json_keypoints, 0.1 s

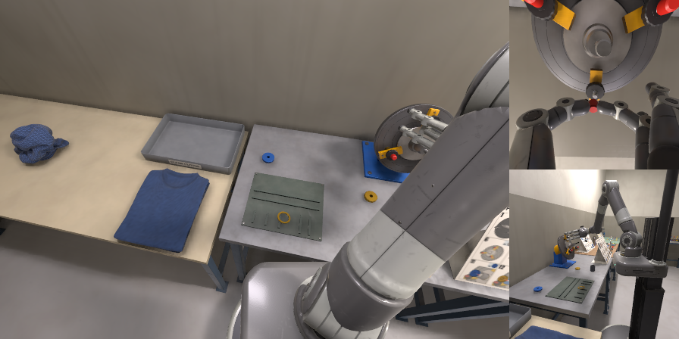R 557 -431 1183, 94 -19 -29, 20 98 1, 10, tips 0 -19 157, 30 97 176, 0 15 159, -30 95 176. Base. Head 0 54. Camera 13 156 1694, 59 0 -81, 0 -100 0
{"arm": {"points": [445.0, -408.3, 1217.6, 554.4, -446.1, 1182.7, 560.5, -416.6, 1182.9], "thumb": [0.0, -18.9, 156.9], "index": [30.3, 97.0, 175.9], "middle": [0.0, 14.6, 159.1], "ring": [-30.3, 94.7, 176.0]}, "base": [0.0, 0.0, 0.000], "head": [-0.001, 0.940]}

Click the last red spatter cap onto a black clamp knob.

{"arm": {"points": [447.8, -408.0, 1216.4, 558.3, -441.0, 1181.7, 562.4, -421.5, 1181.8], "thumb": [0.0, -13.0, 154.1], "index": [30.3, 96.7, 176.0], "middle": [0.0, 4.9, 154.2], "ring": [-30.3, 94.4, 176.1]}, "base": [0.2, 0.0, 0.000]}
